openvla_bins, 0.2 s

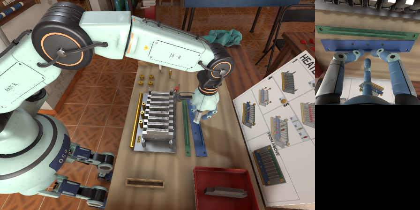R 162 46 605, 3 64 77, 49 -68 55, 19, tips 0 -18 147, 15 9 146, -15 8 146. Base. Camera 566, -3 -63 -77

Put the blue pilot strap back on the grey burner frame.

128 134 135 128 128 128 33 128 128 128 128 127 128 128 128 128 128 128 128
